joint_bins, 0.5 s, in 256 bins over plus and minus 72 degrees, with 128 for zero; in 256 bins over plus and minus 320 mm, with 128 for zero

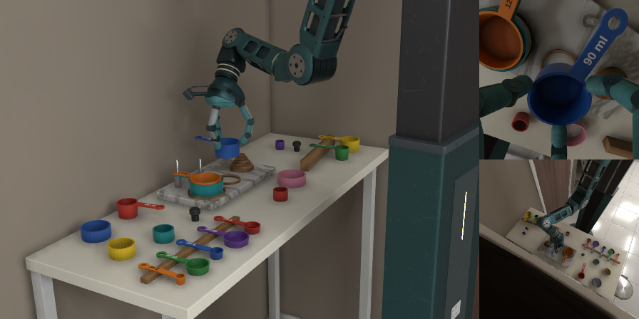R joints 12 15 86 40 -111 82, 447 -12 132, 0 0 -100, 14 -99 1, 63, tips 0 -39 152, 34 20 152, -35 20 152. Torso joints 833. Base. Camera -588 1151 590, 62 -72 -31, -77 -64 -3

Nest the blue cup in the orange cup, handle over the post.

104 121 130 128 147 143 82 128 128 128 128 128 128 128 128 128 128 128 128 128
